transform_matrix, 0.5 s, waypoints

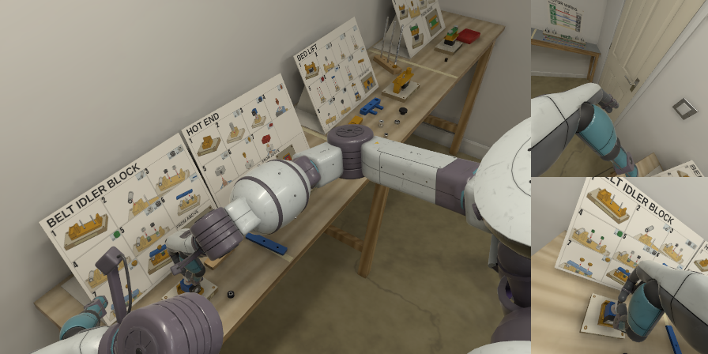R 757 -36 86, -1 2 -100, 89 -45 -2, 0, tips 23 44 132, 27 70 135, 9 56 79. L 697 344 425, 66 -44 -61, -42 -89 19, 119, tips 21 14 152, 30 -130 154, 6 -130 154. Base. Camera 294 543 1017, 31 -69 -65, -91 -41 0
right matrix: 0.455 0.890 -0.007 0.757 0.890 -0.455 0.024 -0.036 0.019 -0.017 -1.000 0.086; gripper: 0.000; thumb: 0.023 0.044 0.132; index: 0.027 0.070 0.135; middle: 0.009 0.056 0.079
left matrix: 0.630 -0.415 0.656 0.697 -0.130 -0.889 -0.438 0.344 0.765 0.191 -0.615 0.425; gripper: 0.119; thumb: 0.021 0.014 0.152; index: 0.030 -0.130 0.154; middle: 0.006 -0.130 0.154
base: 0.000 0.000 0.000

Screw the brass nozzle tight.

right matrix: 0.567 0.823 -0.002 0.755 0.823 -0.567 -0.002 -0.036 -0.003 -0.001 -1.000 0.087; gripper: 0.006; thumb: 0.024 0.039 0.132; index: 0.026 0.076 0.135; middle: 0.009 0.055 0.083
left matrix: 0.630 -0.417 0.656 0.697 -0.130 -0.889 -0.439 0.343 0.766 0.191 -0.614 0.424
